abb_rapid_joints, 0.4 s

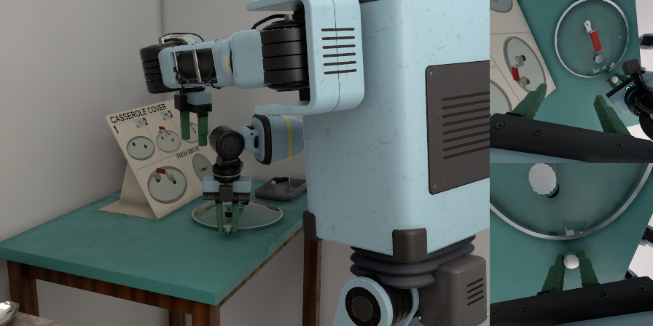R joints 59 -5 -77 67 48 -88 -71, 404 80 26, 1 -1 -100, -66 -76 0, 23. L joints 90 9 -83 58 81 -91 -48, 561 65 216, 0 -1 -100, -99 10 -1, 80. Torso joints 520. Base. Camera -700 906 528, 76 -60 -24, -62 -78 0
T_ROB_R: MoveAbsJ [58.7,-5.1,-77.0,66.7,48.3,-88.4,-71.0], vmax, fine, tool0;
T_ROB_R: g_MoveTo 23.1;
T_ROB_L: MoveAbsJ [89.5,9.2,-82.8,57.8,81.0,-90.6,-47.9], vmax, fine, tool0;
T_ROB_L: g_MoveTo 80.2;
Set_torso [519.7];
Set_base [0.0,0.0,0.0];

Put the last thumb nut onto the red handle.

T_ROB_R: MoveAbsJ [64.0,-3.0,-74.6,75.9,53.1,-96.8,-75.3], vmax, fine, tool0;
T_ROB_R: g_MoveTo 11.8;
Set_base [0.0,-0.1,0.0];
